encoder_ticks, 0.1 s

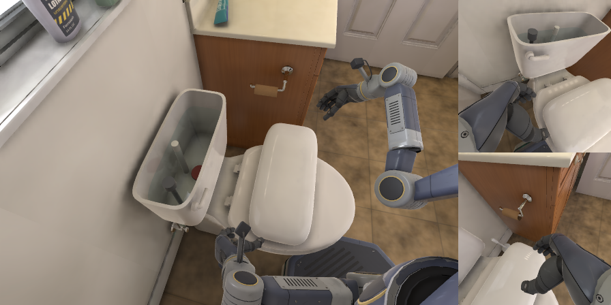R joints -33 34 62 94 -2 -87 22, 545 -192 225, 10 66 -74, 77 -53 -37, 72, tips 14 3 125, 21 90 125, 4 90 125, -12 91 122, -27 92 108. L joints 94 -15 -39 123 26 -102 7, 329 270 210, 12 -67 -73, -74 -55 39, 73, tips 15 -3 124, 21 -91 126, 4 -91 125, -12 -92 122, -28 -91 108. Torso joints 408. Camera 196 359 884, 48 -23 -84, -51 -86 -5
1668,2433,2756,3116,2023,1058,2302,72,14,3,125,21,90,125,4,90,125,-12,91,122,-27,92,108,3114,1877,1607,3449,2340,893,2130,73,15,-3,124,21,-91,126,4,-91,125,-12,-92,122,-28,-91,108,408

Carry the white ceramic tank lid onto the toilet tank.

1664,2411,2830,3094,2064,1082,2328,72,15,3,125,21,91,125,4,90,125,-12,90,122,-28,92,108,3056,1847,1720,3403,2368,932,2152,73,15,-3,124,21,-91,126,4,-91,125,-12,-91,122,-28,-93,109,408
